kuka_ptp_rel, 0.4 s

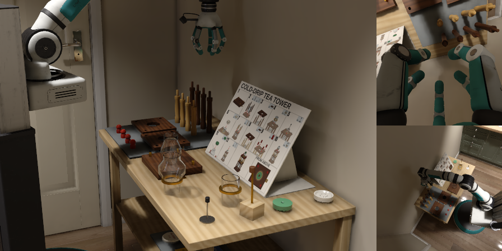R joints 8 38 68 0 74 -13, 700 -91 357, -1 0 -100, 100 8 -1, 57, tips 0 -37 147, 35 -12 146, 21 30 147, -21 29 147, -35 -11 147. Torso joints 682. Base. Camera -603 -1648 715, 58 75 -31, 79 -61 0

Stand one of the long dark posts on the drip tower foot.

PTP_REL {A1 -1.29, A2 7.81, A3 -0.33, A4 0.01, A5 -7.64, A6 0.73}
GRIP(57.2)
